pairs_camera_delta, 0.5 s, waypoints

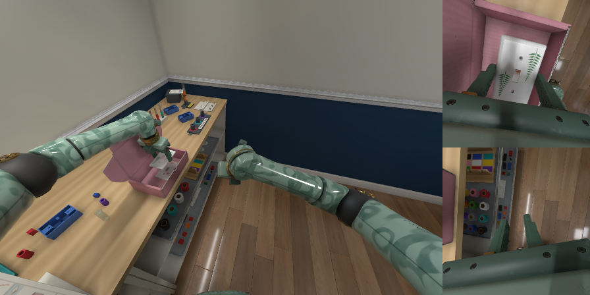R 32 109 576, -13 33 93, 99 6 11, 26. L -269 43 674, 4 64 77, 96 19 -21, 69. Base. Head -2 43. Camera 593, 0 -73 -68

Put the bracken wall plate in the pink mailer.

R: position x=+0 y=+0 z=+0 | L: position x=-1 y=+52 z=+50 rotation rx=-0.3 ry=-0.3 rz=+0.3 grip=-8 | base forward=+0 left=+0 turn_left=+0.0 | head pan=+0.2 tilt=+0.0
